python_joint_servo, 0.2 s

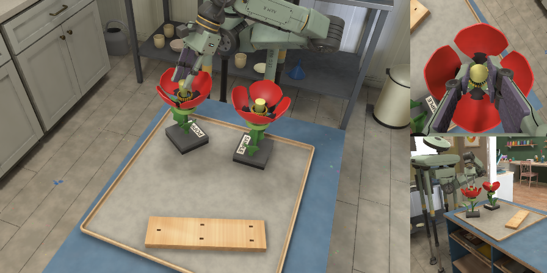R joints -76 106 49 121 65 86 -26, 625 -4 237, 42 -26 -87, -52 -86 1, 25. Torso joints 608. Base. Camera 1371 354 816, -67 -27 -70, -37 93 0
arm.servo_j([-1.333, 1.856, 0.858, 2.119, 1.138, 1.500, -0.452])
arm.gripper.move(0.025)
torso.move(0.608)
base.move(0.000, 0.000, 0.000)

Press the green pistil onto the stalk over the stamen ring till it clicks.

arm.servo_j([-1.340, 1.853, 0.853, 2.125, 1.135, 1.502, -0.452])
arm.gripper.move(0.009)
